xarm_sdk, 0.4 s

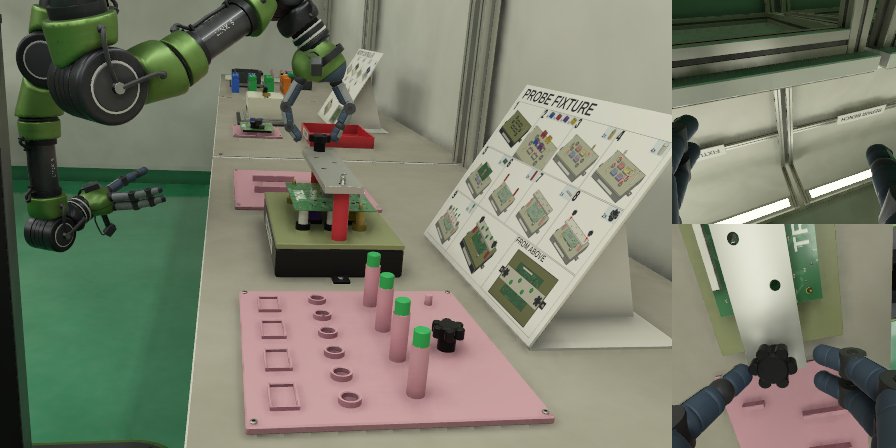R 465 9 153, 0 0 -100, -100 9 0, 47, tips 0 -34 145, 12 31 146, -12 31 146. L 148 365 -28, 91 27 31, -32 94 13, 126, tips 0 75 145, 12 -74 147, -12 -74 147. Base. Camera 312 -1118 325, 17 95 -28, 99 -16 6
right.set_servo_cartesian([465.0, 9.3, 153.1, -179.7, -0.2, -95.3])
right.set_gripper_position(318)
right.move_thumb(0.0, -33.6, 145.1)
right.move_index(11.5, 30.7, 146.1)
right.move_middle(-11.5, 30.7, 146.4)
left.set_servo_cartesian([148.1, 365.2, -28.4, 23.8, 70.5, 41.7])
left.set_gripper_position(850)
left.move_thumb(0.0, 75.1, 145.5)
left.move_index(11.5, -74.0, 146.6)
left.move_middle(-11.5, -74.0, 146.6)
base.move(0.0, 0.0, 0.0)

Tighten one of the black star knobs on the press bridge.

right.set_servo_cartesian([455.8, 16.6, 152.4, -180.3, -0.3, -95.3])
right.set_gripper_position(238)
right.move_thumb(0.0, -30.9, 145.3)
right.move_index(11.5, 30.9, 146.1)
right.move_middle(-11.5, 30.8, 146.3)
left.set_servo_cartesian([148.1, 365.4, -28.4, 23.7, 70.5, 41.6])
left.move_thumb(0.0, 75.2, 145.4)
left.move_index(11.5, -74.1, 146.5)
left.move_middle(-11.5, -74.1, 146.5)
base.move(-0.2, -0.1, 0.0)
